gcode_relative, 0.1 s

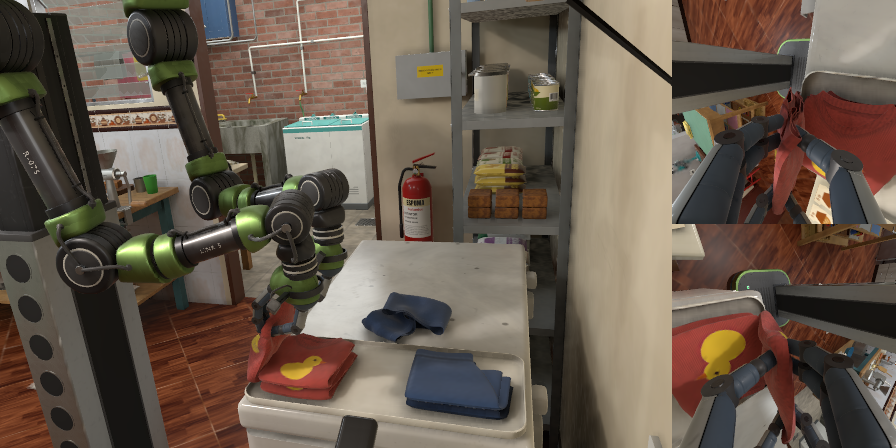R 425 -94 139, -61 12 -78, -79 -1 61, 3, tips 0 -14 145, 12 7 148, -12 6 149. L 425 24 139, -61 -9 -79, 79 -1 -61, 3, tips 0 13 146, 12 -8 148, -12 -7 148. Base. Camera 849 -861 598, -32 90 -30, 95 31 -9

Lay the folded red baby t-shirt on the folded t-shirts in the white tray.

T1 G91 G1 X5.0 Y0.1 Z-2.6 A0.2 B0.6 C0.0 S0.0
T2 G91 G1 X5.4 Y0.1 Z-2.3 A-0.2 B0.4 C0.0 S0.0
